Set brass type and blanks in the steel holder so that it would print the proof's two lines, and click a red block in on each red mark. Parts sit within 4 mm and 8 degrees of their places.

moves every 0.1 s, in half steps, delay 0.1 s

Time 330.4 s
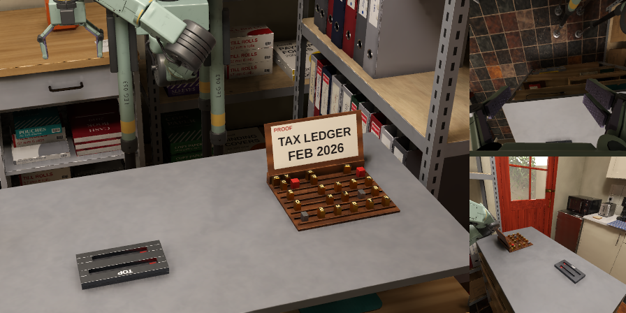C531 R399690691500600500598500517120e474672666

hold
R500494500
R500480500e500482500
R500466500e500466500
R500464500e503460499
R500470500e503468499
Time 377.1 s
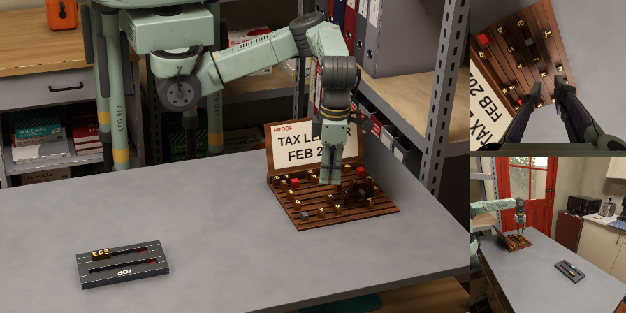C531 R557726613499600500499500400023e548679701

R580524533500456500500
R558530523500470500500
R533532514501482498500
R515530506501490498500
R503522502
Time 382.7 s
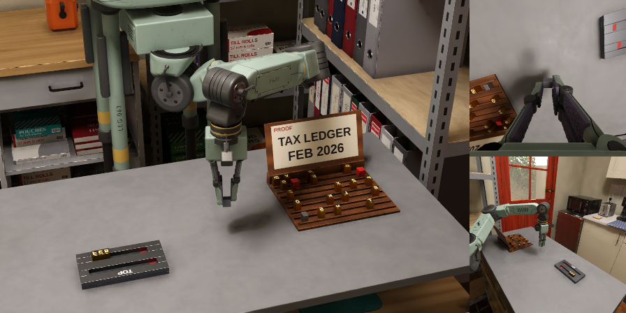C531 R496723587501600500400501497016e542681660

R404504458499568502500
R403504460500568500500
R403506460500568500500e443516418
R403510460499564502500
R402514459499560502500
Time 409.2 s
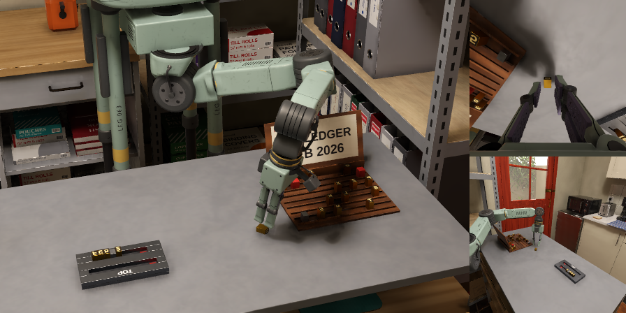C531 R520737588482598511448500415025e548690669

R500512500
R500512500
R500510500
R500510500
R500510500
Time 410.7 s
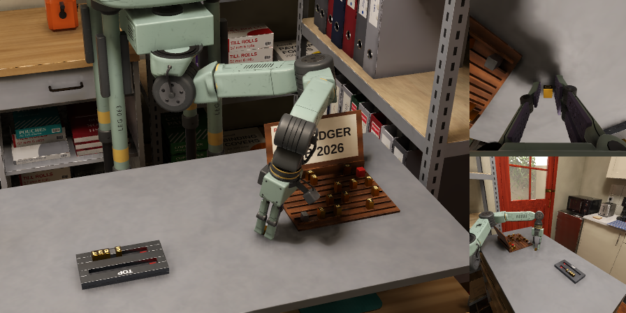C531 R520744588482598511448500415025e549693669

hold
hold
hold
hold
hold
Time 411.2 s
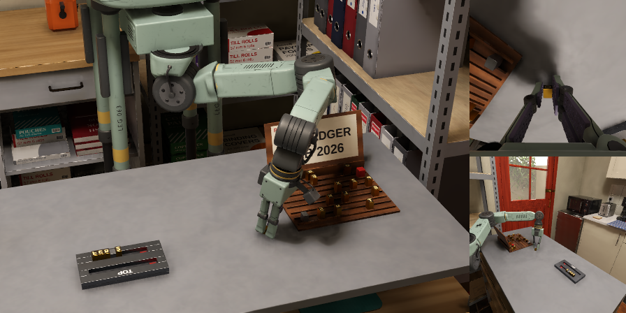C531 R520744588482598511448500415016e549693669

R500500500500500500504
hold
hold
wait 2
R500482500
R500462500
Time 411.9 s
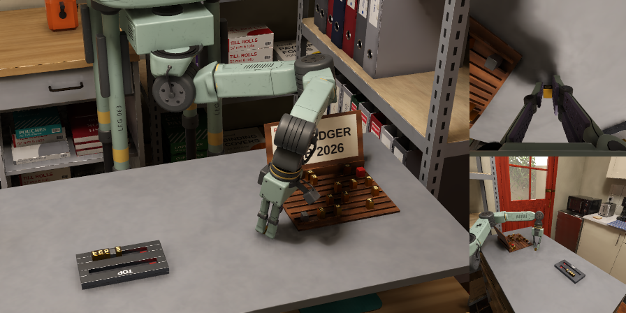C531 R520744588482598511448500415016e549693669

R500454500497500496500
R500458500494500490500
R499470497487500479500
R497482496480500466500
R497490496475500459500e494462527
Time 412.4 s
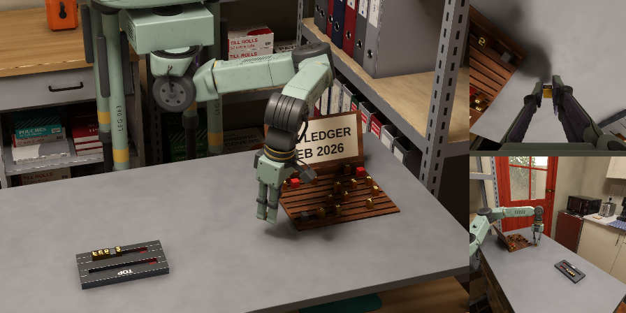C531 R520734587494600504448500415016e548686671

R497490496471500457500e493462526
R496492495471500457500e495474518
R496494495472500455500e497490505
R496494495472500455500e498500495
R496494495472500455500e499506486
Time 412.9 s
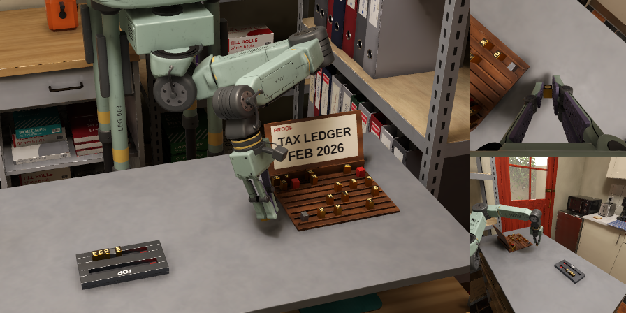C531 R519732586534592479448500415016e546679676

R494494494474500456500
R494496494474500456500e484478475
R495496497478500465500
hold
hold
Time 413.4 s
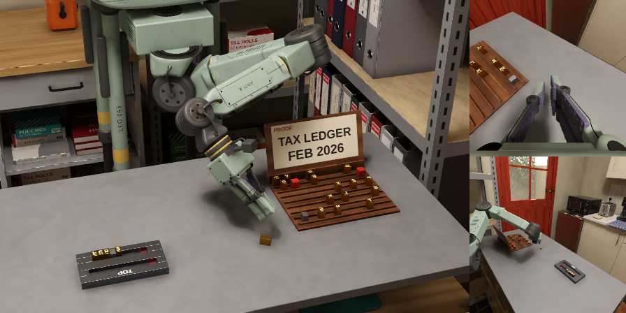C531 R517731585563567461448500415010e544676671

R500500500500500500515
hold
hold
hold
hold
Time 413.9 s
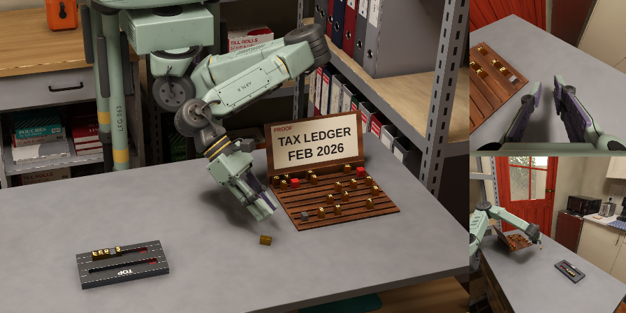C531 R517731585563567461448500415025e543675670

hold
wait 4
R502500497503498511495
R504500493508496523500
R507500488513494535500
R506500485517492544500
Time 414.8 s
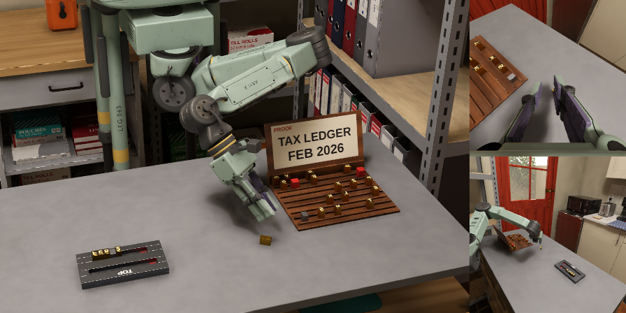C531 R518731584556575465450497414020e545677671

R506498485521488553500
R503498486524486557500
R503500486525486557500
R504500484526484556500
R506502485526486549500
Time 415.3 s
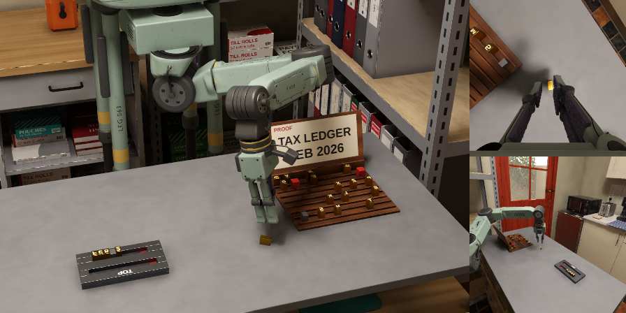C531 R519731580515598488463494407020e547687669

R505504487522488542500e491506470
R502510492517492530500e492496482
R502512497510494519500e497504489
R501518498e502518492
R500516500502498501500e503512499
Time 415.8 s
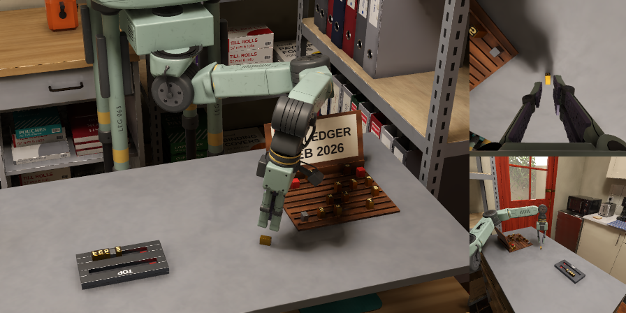C531 R520732578486599504472499404020e546690662

R500510500500500500500
hold
R500500500
hold
hold
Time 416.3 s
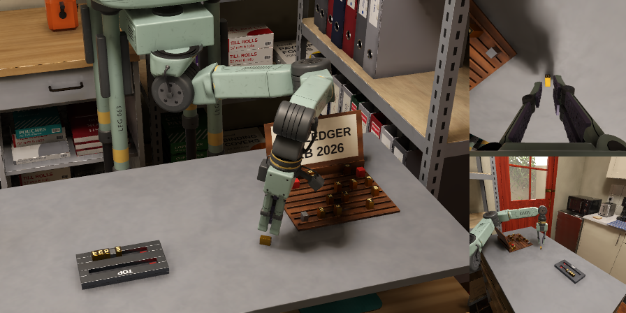C531 R520735578485599504472500404020e546692662

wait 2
R500502500
R500508500
R500512500
R500512500
R500510500
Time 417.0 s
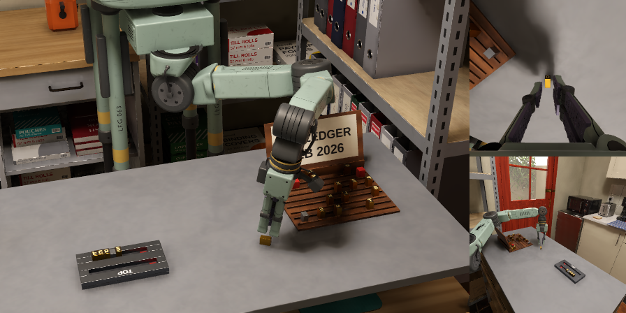C531 R520736578485599504472500404020e547693662

R500510500
R500512500
R502512501
R502510501
R500510500
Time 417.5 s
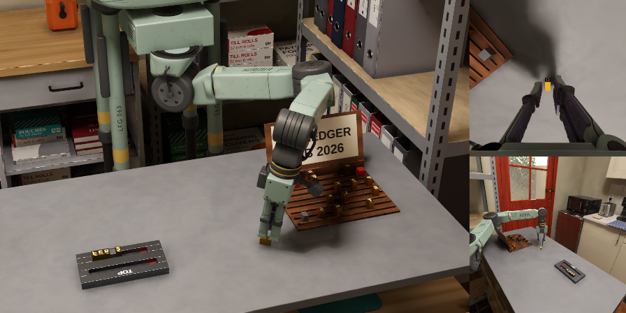C531 R520739578485599504472500404020e547694663

R498510499
R500510500
R500510500
R500512500
R500512500
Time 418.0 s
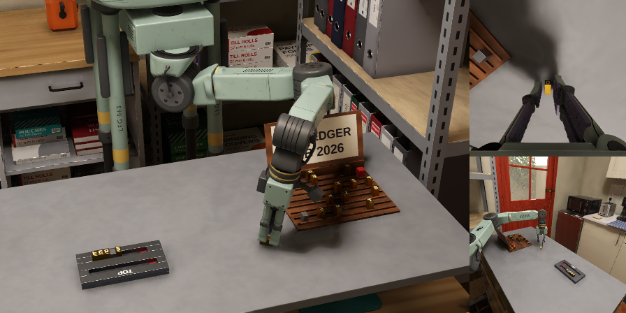C531 R520742578485599504472500404020e547696663

R500512500
R500508500
R500506500
hold
R502502501
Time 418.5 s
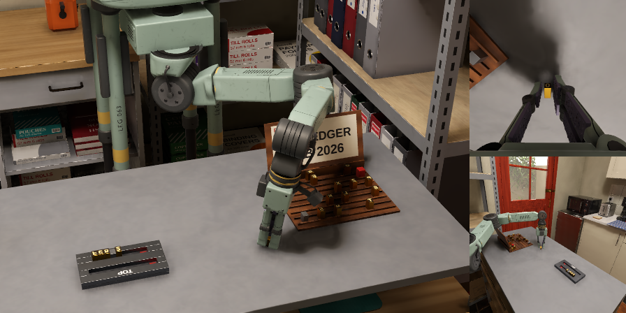C531 R520744578485599504472500404020e548697663

R500500500500500500487
R500500500
hold
hold
hold
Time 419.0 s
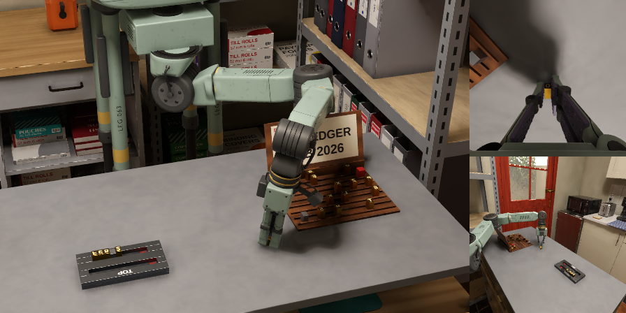C531 R520745578485599504472500404012e548697663

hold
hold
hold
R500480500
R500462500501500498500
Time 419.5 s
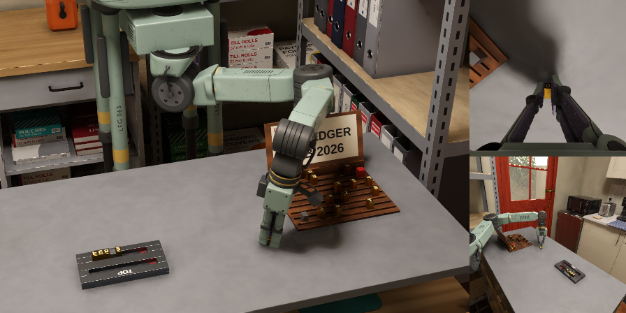C531 R520744578485599504472500404011e548697663

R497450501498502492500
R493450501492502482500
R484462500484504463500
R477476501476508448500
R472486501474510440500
